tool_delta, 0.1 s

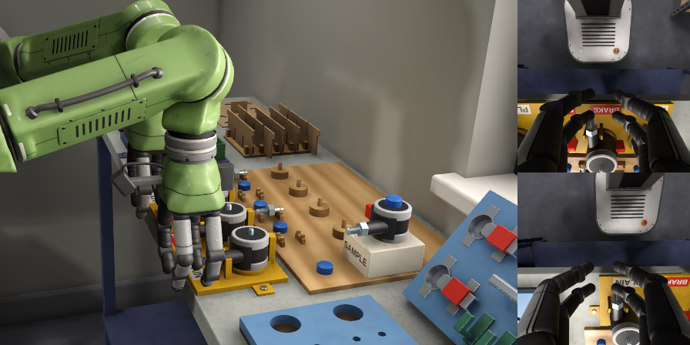R -67 414 733, -1 100 0, -37 0 93, 26, tips 18 -21 146, 18 21 147, -18 19 146, -18 -21 147. L -142 414 929, -1 100 -1, -34 1 94, 25, tips 18 21 147, 18 -21 147, -18 -22 147, -18 21 146. Base. Camera 442, 2 36 93, 100 -5 0

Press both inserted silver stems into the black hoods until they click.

R502500498501499502490t500505499i500491497m500494498r500509497 L502501499499499497490t500494498i500508497m500508498r500493498 B501500500
